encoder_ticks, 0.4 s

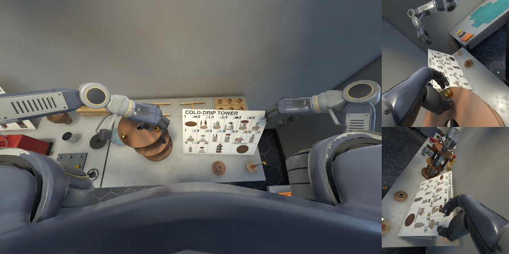R joints 99 49 -72 96 90 -101 -75, 334 -368 312, 2 5 -100, 34 94 5, 33, tips 15 23 124, 24 70 125, 7 70 125, -10 40 66, -22 39 59. L joints 63 97 -116 120 120 -35 -59, 317 121 326, 0 -5 -100, 0 100 -5, 34, tips 15 -22 124, 23 -71 125, 7 -71 125, -10 -40 66, -22 -39 59. Torso joints 770. Base. Head -3 66. Camera 92 -3 828, 41 -2 -91, -5 -100 0
3171,2607,1229,3146,3067,903,1192,33,15,23,124,24,70,125,7,70,125,-10,40,66,-22,39,59,2767,3148,731,3411,3416,1646,1378,34,15,-22,124,23,-71,125,7,-71,125,-10,-40,66,-22,-39,59,770,0,0,2048,2015,2798

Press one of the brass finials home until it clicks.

3170,2608,1231,3147,3069,902,1195,33,15,23,124,24,71,125,7,70,125,-10,41,66,-22,39,59,2799,3192,830,3436,3466,1580,1408,33,15,-22,124,23,-70,125,7,-71,125,-10,-40,66,-21,-39,59,769,0,0,2048,2015,2797
